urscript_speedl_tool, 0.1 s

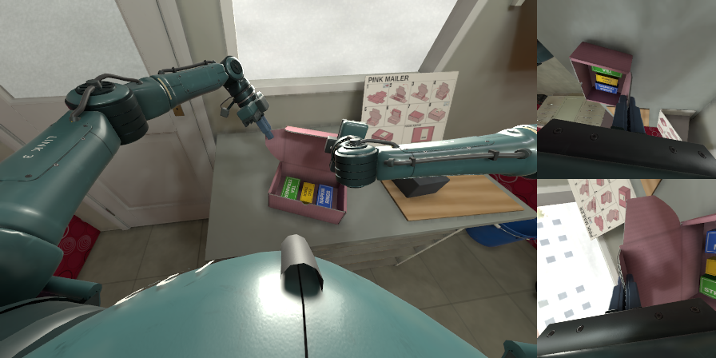R 198 288 399, 26 38 89, -11 92 -37, 2. L 5 345 499, 53 83 -17, 28 2 96, 2. Base. Head 7 49. Camera 533, 0 75 66, 100 0 0

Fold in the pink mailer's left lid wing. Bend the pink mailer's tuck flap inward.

speedl(in_tool([0.000, 0.030, 0.000, 0.70, -0.02, -0.01]), a=5) # right
rq_move(255) # right
speedl(in_tool([0.000, 0.000, 0.000, 0.00, 0.00, 0.00]), a=5) # left
rq_move(254) # left
set_base([0.000, 0.000, 0.00])
set_head([0.00, 0.00])
